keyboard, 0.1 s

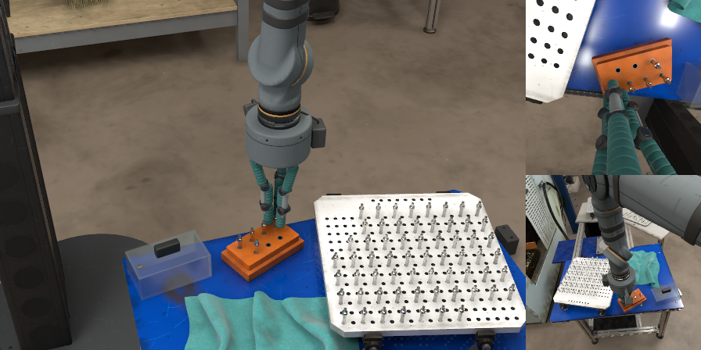R 27 847 957, -1 100 1, -34 0 -94, 9. Base. Camera 900, 0 62 78, 100 -1 0

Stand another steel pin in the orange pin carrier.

> z13
